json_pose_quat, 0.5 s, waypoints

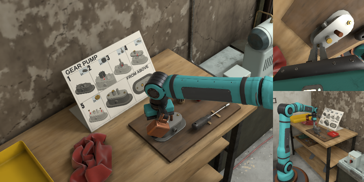R 721 65 82, 0 0 -100, -71 -70 0, 9. Camera 241 895 1190, 42 -60 -69, -85 -52 -7
{"arm": {"position": [0.721, 0.065, 0.082], "rotation": [0.000, -0.923, 0.385, 0.000], "gripper": 0.009}}

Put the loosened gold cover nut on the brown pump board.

{"arm": {"position": [0.721, 0.065, 0.084], "rotation": [0.000, -0.986, 0.168, 0.001], "gripper": 0.000}}
